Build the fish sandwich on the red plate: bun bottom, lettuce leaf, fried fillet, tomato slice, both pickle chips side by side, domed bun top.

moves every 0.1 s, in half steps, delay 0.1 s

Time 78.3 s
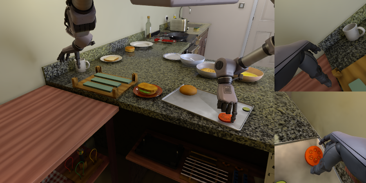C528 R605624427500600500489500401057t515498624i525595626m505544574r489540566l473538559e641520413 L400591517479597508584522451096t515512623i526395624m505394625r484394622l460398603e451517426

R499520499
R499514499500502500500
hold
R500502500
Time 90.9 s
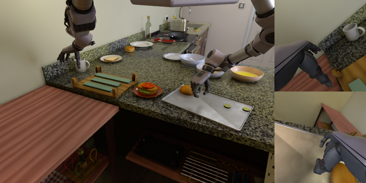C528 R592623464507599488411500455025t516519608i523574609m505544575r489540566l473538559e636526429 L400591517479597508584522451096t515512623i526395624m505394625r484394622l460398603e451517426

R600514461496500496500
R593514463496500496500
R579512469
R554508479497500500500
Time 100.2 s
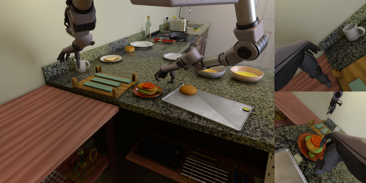C528 R539614496480598505405479523026t515518609i523575611m505543575r489540566l473538560e612544429 L400591517479597508584522451096t515512623i526395624m505394625r484394622l460398603e451517426

Rt500480515i502523515
Rt500475510i502522508
Rt500480502i501515500
hold
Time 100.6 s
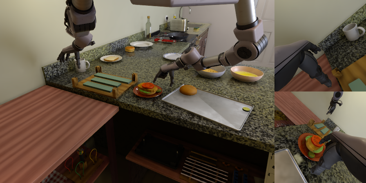C528 R539614496480598505405479523066t515492624i526603625m505543575r489540566l473538560e612544429 L400591517479597508584522451096t515512623i526395624m505394625r484394622l460398603e451517426

Rt500496499
hold
hold
R503500500t500505501i500501499
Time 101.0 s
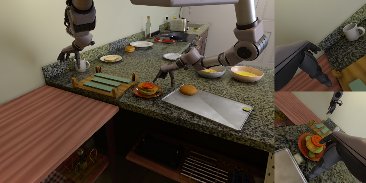C528 R539614496480598505405479523069t515488623i525601626m505543575r489540566l473538560e612544429 L400591517479597508584522451096t515512623i526395624m505394625r484394622l460398603e451517426

Rt500509501i500498500
R506502500t500511501i499495500
R506502500t500510500i499494499
R506502500t500510500
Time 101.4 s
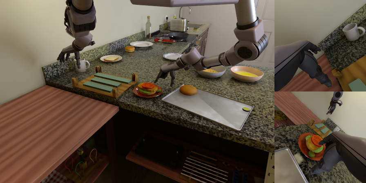C528 R540615496480598505405479523053t515500624i525593628m505543575r489540566l473538560e612544429 L400591517479597508584522451096t515512623i526395624m505394625r484394622l460398603e451517426

R504502498t500510500i500498498
R504502498t500511500i500497499
Rt500511500i499493500
R504500501t500510500i499491500
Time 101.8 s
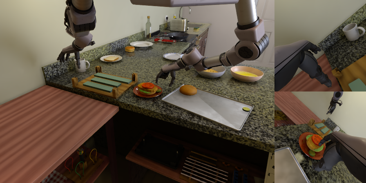C528 R540615495480598505405479523037t515513624i524587626m505543575r489540566l473538560e612544429 L400591517479597508584522451096t515512623i526395624m505394625r484394622l460398603e451517426

R504502501t500509500i499490500
Rt500507500i499490500
R501502499t500507500i499489500
Rt500507500i499489500
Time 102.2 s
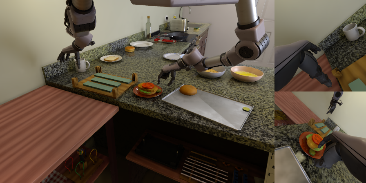C528 R541615495480598505405479523021t515523624i523574626m505543575r489540566l473538560e613544429 L400591517479597508584522451096t515512623i526395624m505394625r484394622l460398603e451517426

R503502500t500502500i499494500
Ri500497500
Rt500504499i499494498m500500499l500500499
R500500500t500501500i500497500l500499500
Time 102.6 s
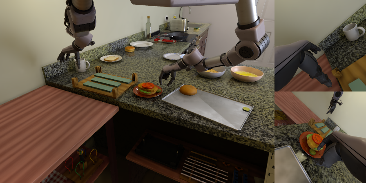C528 R541616495480598505405479523013t515527624i522566626m505543574r489540566l473538560e613544429 L400591517479597508584522451096t515512623i526395624m505394625r484394622l460398603e451517426

R500502500t500501500i500498500
Rt501504499i500495499m500500499r500500499l500500499
R500502500t500501500i500501500m500500501r500500501l500501500
R500502500t500499500m500500501
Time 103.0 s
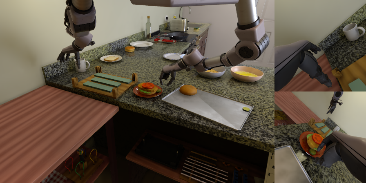C528 R542616495480598505405479523008t515530624i522562625m505543574r489540565l473538559e613544429 L400591517479597508584522451096t515512623i526395624m505394625r484394622l460398603e451517426

R499504499i500503501l500500501
R497504500
R497504500
R499504501
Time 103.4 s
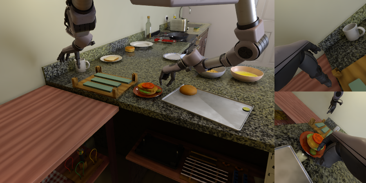C528 R541617495480598505405479523012t515528624i522565626m505543574r489540566l473538560e612544429 L400591517479597508584522451096t515512623i526395624m505394625r484394622l460398603e451517426

R497506500
R497506500
R496508499
R494510500
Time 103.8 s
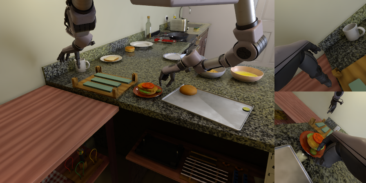C528 R541618495480598505405479523012t515528624i522565626m505543574r489540566l473538560e611545429 L400591517479597508584522451096t515512623i526395624m505394625r484394622l460398603e451517426

R494512500
R496512502
R496514502
R493514502
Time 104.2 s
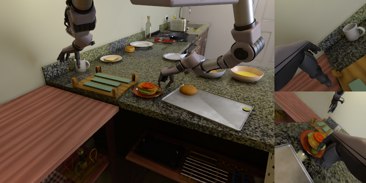C528 R539621496480598505405479523012t515528624i522565626m505543574r489540566l473538560e608546429 L400591517479597508584522451096t515512623i526395624m505394625r484394622l460398603e451517426

R494512500
R494508500
R496506502
R497502500
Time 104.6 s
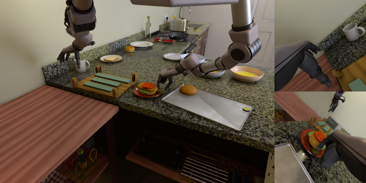C528 R538623496480598505405479523012t515528624i522565626m505543574r489540566l473538560e606547429 L400591517479597508584522451096t515512623i526395624m505394625r484394622l460398603e451517426

hold
hold
hold
R499506499500500506500
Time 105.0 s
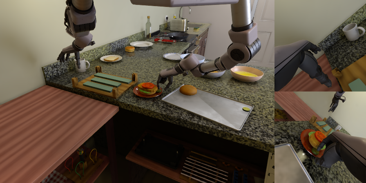C528 R538623496480598505405479523012t515528624i522565626m505543574r489540566l473538560e606547429 L400591517479597508584522451096t515512623i526395624m505394625r484394622l460398603e451517426

R497512500503500511500
R497514497503500514500
R499512499502500510500
R500508500502500504500
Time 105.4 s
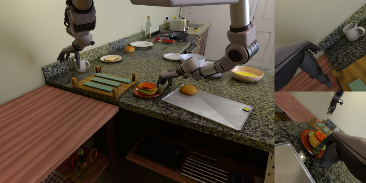C528 R537625495472596506407471522011t515528624i522565626m505543574r489540566l473538560e603548428 L400591517479597508584522451096t515512623i526395624m505394625r484394622l460398603e451517426

R500504500501500501500
R504500498500500503500
R508500497502500504500
R513500498503500506500
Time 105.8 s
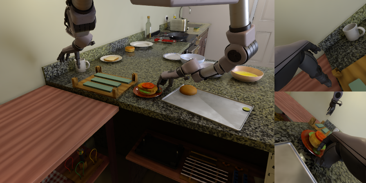C528 R538625495470595507407469522012t515528624i522565626m505543574r489540566l473538560e603548428 L400591517479597508584522451096t515512623i526395624m505394625r484394622l460398603e451517426

R514498499502500507500
R514498499500500508500i500500499
R514500499502500510500
R513500498503500508500
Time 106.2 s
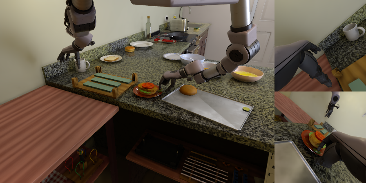C528 R541625495464593508410463522012t515528624i522566625m505543574r489540566l473538560e604548427 L400591517479597508584522451096t515512623i526395624m505394625r484394622l460398603e451517426

R511500497503500508500i500499500
R508500497502500507500i500498500
R504500498500500506500
R503500500502500504500i500497500
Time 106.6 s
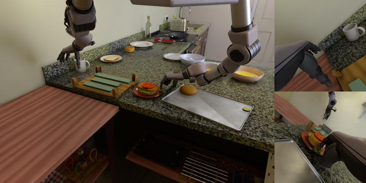C528 R542625495459591510412458521012t515528624i522566626m505543574r489540566l473538560e605548427 L400591517479597508584522451096t515512623i526395624m505394625r484394622l460398603e451517426

R501500499502500504500
R499498499502500507500
R497496500502500507500
R499496501500500506500
